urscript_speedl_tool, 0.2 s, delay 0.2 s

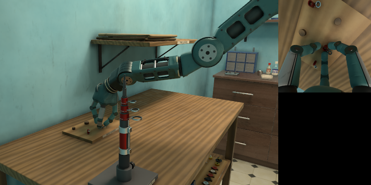R -141 344 868, -21 97 13, 82 24 -52, 21, tips 0 -19 152, 16 9 152, -16 9 152. Base. Camera 378, 0 25 97, 100 -2 0

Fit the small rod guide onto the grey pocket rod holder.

speedl(in_tool([-0.001, 0.000, 0.003, 0.00, 0.00, 0.00]), a=5)
rq_move(239)
set_thumb([0.000, 0.012, 0.000])
set_index([-0.007, -0.004, 0.001])
set_middle([0.007, -0.007, 0.000])
set_base([0.000, 0.000, 0.00])
